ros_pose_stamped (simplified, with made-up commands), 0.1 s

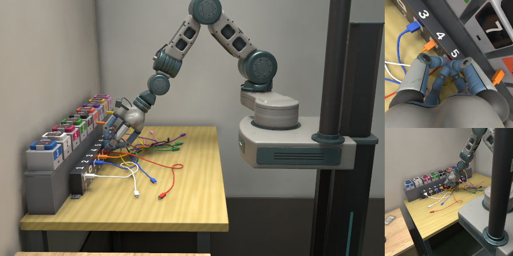R 604 -8 60, 62 25 -74, 23 -96 -14, 11, tips 0 -20 158, 7 0 156, 0 10 158, -7 0 156. Base. Camera 267 1257 479, 5 -96 -27, -100 -5 0
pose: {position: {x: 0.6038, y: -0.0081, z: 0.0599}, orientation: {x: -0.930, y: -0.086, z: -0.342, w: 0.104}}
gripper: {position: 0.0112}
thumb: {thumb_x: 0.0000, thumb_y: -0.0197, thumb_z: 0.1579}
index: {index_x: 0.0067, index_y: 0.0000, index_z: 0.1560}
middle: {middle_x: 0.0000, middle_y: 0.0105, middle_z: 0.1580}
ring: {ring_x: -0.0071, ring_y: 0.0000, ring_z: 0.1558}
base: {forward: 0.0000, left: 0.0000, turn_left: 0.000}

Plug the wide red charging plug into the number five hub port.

pose: {position: {x: 0.6037, y: -0.0072, z: 0.0598}, orientation: {x: -0.930, y: -0.086, z: -0.342, w: 0.104}}
gripper: {position: 0.0000}
thumb: {thumb_x: 0.0000, thumb_y: -0.0067, thumb_z: 0.1509}
index: {index_x: -0.0043, index_y: 0.0000, index_z: 0.1470}
middle: {middle_x: 0.0000, middle_y: -0.0055, middle_z: 0.1460}
ring: {ring_x: 0.0039, ring_y: 0.0000, ring_z: 0.1468}
